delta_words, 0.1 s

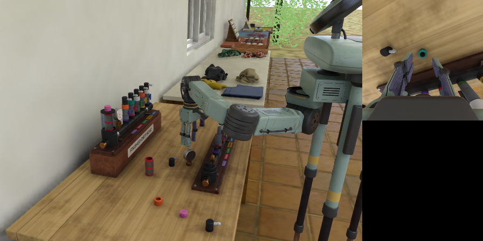R 49 576 1249, 0 100 0, 61 0 79, 46. Base. Camera 1459, 1 36 93, 100 -2 0

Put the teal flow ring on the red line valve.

R down 2 tipaway 0 B500500500
